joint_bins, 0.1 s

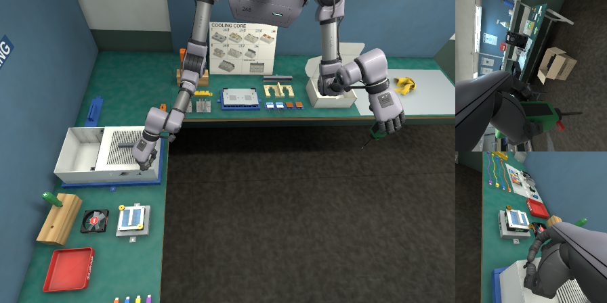R joints 23 5 64 -13 -54 29, 609 -358 146, 0 0 -100, 90 -43 0, 0, tips 15 36 108, 21 54 110, 5 44 66, -12 42 59, -28 40 53. L joints 21 21 122 -17 -109 -10, 452 469 459, -15 55 -82, -97 -25 0, 35, tips 15 -22 124, 23 -72 126, 5 -72 125, -13 -72 121, -32 -68 109. Torso joints 698. Base. Camera 1070 -18 1067, -55 -2 -84, -16 98 8

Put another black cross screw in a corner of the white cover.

128 128 127 128 129 128 0 128 128 128 128 128 128 128 128 128 128 128 128 128 128 128 128 128 128 128 128 128 54 128 128 128 128 128 128 128 128 128 128 128 128 128 128 128 128 128 128 128
